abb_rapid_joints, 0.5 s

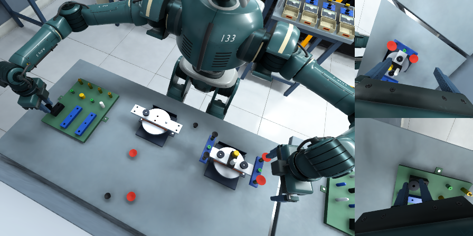R joints 73 65 -74 70 -97 89 65, 491 -507 70, -1 -1 -100, -88 -47 2, 27. L joints 93 70 -76 108 -83 107 -31, 407 346 216, -1 1 -100, 94 33 -1, 110. Torso joints 400. Base. Camera 629 108 757, -44 -15 -89, -43 90 6
T_ROB_R: MoveAbsJ [73.4,65.2,-73.9,69.5,-97.5,89.3,65.1], vmax, fine, tool0;
T_ROB_R: g_MoveTo 26.9;
T_ROB_L: MoveAbsJ [93.3,69.6,-75.5,108.2,-83.1,106.9,-30.7], vmax, fine, tool0;
T_ROB_L: g_MoveTo 110.0;
Set_torso [400.5];
Set_base [0.0,0.0,0.0];

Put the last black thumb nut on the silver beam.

T_ROB_R: MoveAbsJ [72.9,67.1,-73.8,79.3,-96.9,89.9,51.2], vmax, fine, tool0;
T_ROB_R: g_MoveTo 15.4;
